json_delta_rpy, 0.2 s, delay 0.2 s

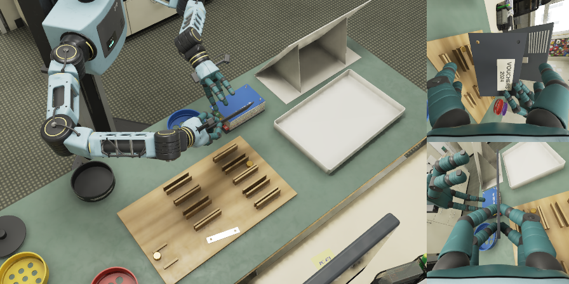R 551 -311 244, 36 78 -51, 66 -60 -45, 0, tips 19 -6 130, 19 7 131, -19 7 130, -19 -6 130. L 561 -212 246, 66 -60 -45, 21 -43 88, 112, tips 19 73 126, 19 -74 127, -19 -74 127, -19 74 126. Base. Camera 747 -1098 1297, -14 56 -81, 97 24 0

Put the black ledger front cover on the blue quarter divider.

{"right": {"position": {"x": -0.1, "y": 0.3, "z": 0.1}, "thumb": {"thumb_x": 0.0, "thumb_y": -0.5, "thumb_z": 1.0}, "index": {"index_x": 0.0, "index_y": -0.1, "index_z": -0.9}}, "left": {"position": {"x": -0.1, "y": 0.3, "z": 0.1}}, "base": {"forward": 5.1, "left": 5.5, "turn_left": -3.5}}
